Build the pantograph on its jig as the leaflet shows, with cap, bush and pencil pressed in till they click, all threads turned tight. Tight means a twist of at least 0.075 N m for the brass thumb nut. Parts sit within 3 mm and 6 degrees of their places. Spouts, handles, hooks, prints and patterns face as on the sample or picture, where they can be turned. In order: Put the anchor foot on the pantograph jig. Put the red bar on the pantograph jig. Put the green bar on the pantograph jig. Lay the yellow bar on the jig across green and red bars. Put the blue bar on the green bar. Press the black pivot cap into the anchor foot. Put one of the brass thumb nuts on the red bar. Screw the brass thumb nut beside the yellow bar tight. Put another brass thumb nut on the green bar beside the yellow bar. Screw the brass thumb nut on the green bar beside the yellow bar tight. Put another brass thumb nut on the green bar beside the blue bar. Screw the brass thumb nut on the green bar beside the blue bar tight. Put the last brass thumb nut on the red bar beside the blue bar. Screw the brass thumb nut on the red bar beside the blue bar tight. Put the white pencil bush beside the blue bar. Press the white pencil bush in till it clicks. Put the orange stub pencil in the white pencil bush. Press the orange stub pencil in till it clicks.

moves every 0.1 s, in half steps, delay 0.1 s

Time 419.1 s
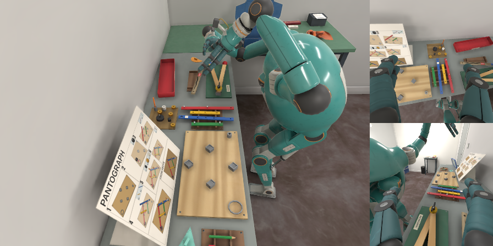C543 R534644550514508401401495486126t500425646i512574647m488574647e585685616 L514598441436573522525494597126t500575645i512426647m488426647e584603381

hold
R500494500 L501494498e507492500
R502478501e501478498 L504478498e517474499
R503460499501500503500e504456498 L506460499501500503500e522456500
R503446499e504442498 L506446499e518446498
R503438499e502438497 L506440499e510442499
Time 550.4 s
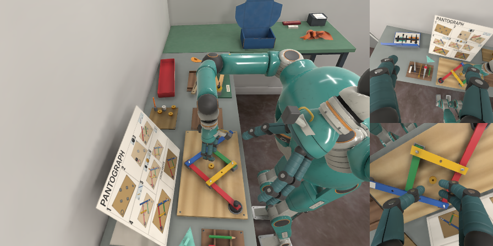C543 R513677394504600497465499407028t500477645i512523647m488523647e520621470 L529591317432574500494494600126t500575645i512426647m488426647e622589285

R499516497505470511500
R500512500501488506500
hold
hold
R500500500500500500500
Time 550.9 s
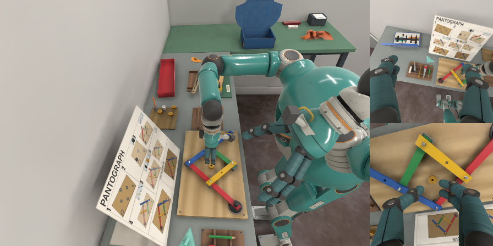C543 R513679394500600500478500402029t500476645i512523647m488523647e520621468 L529591317432574500494494600126t500575645i512426647m488426647e622589285

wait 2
R499500497500492500500
R499500497500482500500
R498500499500456500500
R500500500498430499500
R498500499497408501500
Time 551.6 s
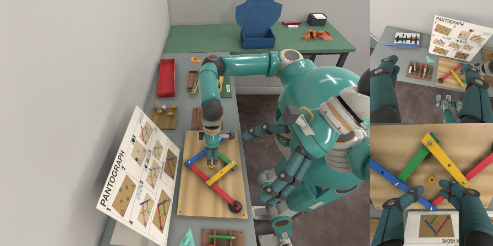C543 R512679394500600500509500400029t500476645i512523647m488523647e520622468 L529591317432574500494494600126t500575645i512426647m488426647e622589285

R498500499499394502500e500500500
R498500499499388502500
R498500499499388502500
R498500499500390500500e501502498
R498500499500394500500
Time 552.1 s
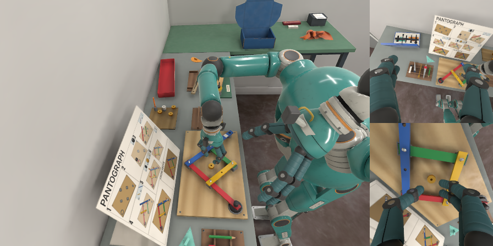C543 R512679393500600500589500455029t500476645i512523647m488523647e520623467 L529591317432574500494494600126t500575645i512426647m488426647e622589285

R498502499497412501500
R498504499497436501500
R498502499500464500500
R500502500500486500500
R501502498500496500500
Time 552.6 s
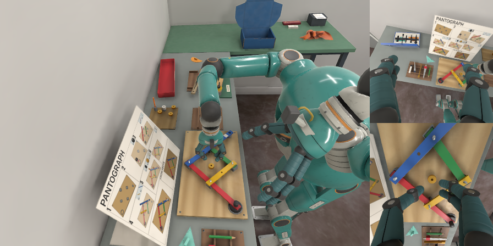C543 R512680393500600500600500504029t500476645i512523647m488523647e520624467 L529591317432574500494494600126t500575645i512426647m488426647e622589285

R500500500
hold
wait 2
R500504500
R501512503
R501528503
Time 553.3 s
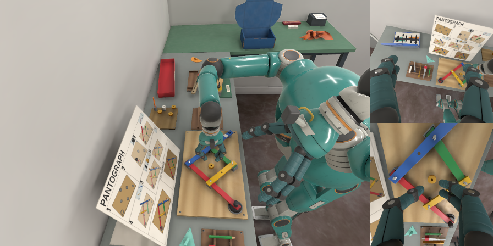C543 R512680393500600500600500504029t500476645i512523647m488523647e520625467 L529591317432574500494494600126t500575645i512426647m488426647e622589285

R499542502e499516502
R500548500
R501544498
R501532498
R500520500
